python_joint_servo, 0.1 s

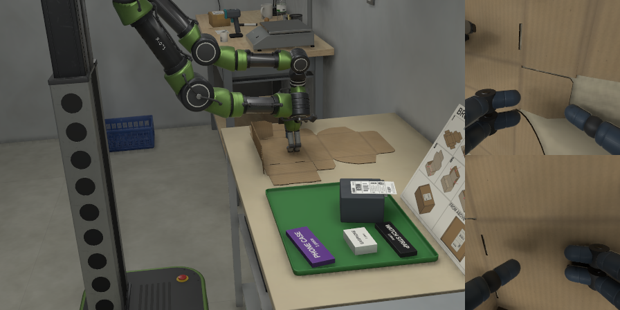R joints -11 22 59 62 -77 86, 574 24 833, 0 35 -94, 3 -94 -35, 44, tips 0 -31 130, 12 30 131, -12 30 130. L joints 0 32 53 -12 -86 -88, 648 174 850, 0 -48 -88, -1 88 -48, 44, tips 0 31 130, 12 -30 131, -12 -29 131. Torso joints 701. Base. Camera 210 -1882 1589, 8 92 -38, 99 -11 -5
right.servo_j([-0.198, 0.377, 1.035, 1.079, -1.337, 1.503])
right.gripper.move(0.044)
right.move_thumb(0.000, -0.031, 0.130)
right.move_index(0.012, 0.030, 0.131)
right.move_middle(-0.012, 0.030, 0.130)
left.servo_j([-0.006, 0.558, 0.932, -0.203, -1.499, -1.543])
left.gripper.move(0.044)
left.move_thumb(0.000, 0.031, 0.130)
left.move_index(0.012, -0.030, 0.131)
left.move_middle(-0.012, -0.029, 0.131)
torso.move(0.701)
base.move(0.000, 0.000, 0.000)

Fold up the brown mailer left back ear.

right.servo_j([-0.188, 0.382, 0.963, 1.121, -1.328, 1.441])
right.gripper.move(0.058)
right.move_index(0.012, 0.036, 0.135)
right.move_middle(-0.012, 0.052, 0.136)
left.servo_j([-0.010, 0.572, 0.874, -0.211, -1.455, -1.527])
left.move_middle(-0.012, -0.029, 0.130)
torso.move(0.700)
